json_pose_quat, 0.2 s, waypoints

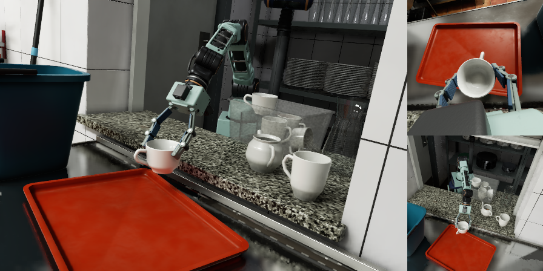R 790 -181 66, 54 -27 -80, -43 -90 1, 90. Camera 1609 20 334, -96 -12 -26, -15 98 11
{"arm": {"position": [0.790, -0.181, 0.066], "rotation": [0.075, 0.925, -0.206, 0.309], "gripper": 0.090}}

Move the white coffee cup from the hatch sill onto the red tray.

{"arm": {"position": [0.839, -0.180, 0.039], "rotation": [0.052, 0.935, -0.137, 0.323], "gripper": 0.076}}
